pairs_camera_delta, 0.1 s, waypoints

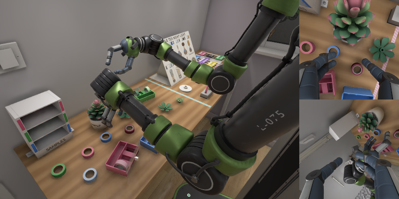R -146 -133 663, -54 77 -34, 63 64 43, 31, tips 0 -25 146, 12 23 147, -12 23 147. L -149 79 697, -23 72 65, 48 -49 72, 61, tips 0 40 145, 12 -39 146, -12 -38 147. Base. Camera 1354, 4 -81 -58

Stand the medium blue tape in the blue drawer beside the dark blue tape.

R: position x=+1 y=+0 z=-1 rotation rx=+0.0 ry=+0.0 rz=+0.1 grip=-1 thumb thumb_x=+0 thumb_y=+1 thumb_z=+0 index index_x=+0 index_y=+0 index_z=+0 middle middle_x=+0 middle_y=+0 middle_z=+0 | L: position x=+1 y=-1 z=+0 rotation rx=+0.0 ry=-0.1 rz=+0.1 grip=-1 thumb thumb_x=+0 thumb_y=+0 thumb_z=+0 index index_x=+0 index_y=+0 index_z=+0 middle middle_x=+0 middle_y=+0 middle_z=+0 | base forward=+13 left=+7 turn_left=+4.0
